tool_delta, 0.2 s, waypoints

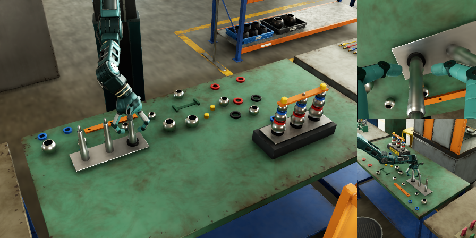R -183 900 1093, 0 100 0, -93 0 36, 55, tips 0 -35 141, 31 18 141, -31 18 141. Base. Camera 1806, 0 62 79, 100 0 0

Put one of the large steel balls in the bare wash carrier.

R500500458500500500501t500500500i501500500m500500500
